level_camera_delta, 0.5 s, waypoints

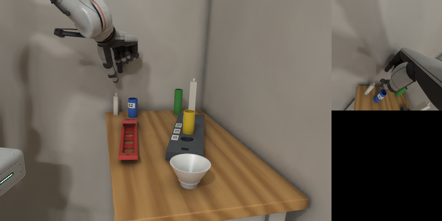R -161 156 947, 9 90 43, 17 -44 88, 17, tips 22 39 176, 22 94 178, 9 62 105, -14 57 94, -30 56 84. Camera 313, 1 29 96, 100 -4 0

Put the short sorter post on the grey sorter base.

R491535503502500500499t500500500i500500500m500500500r500500500l501500500
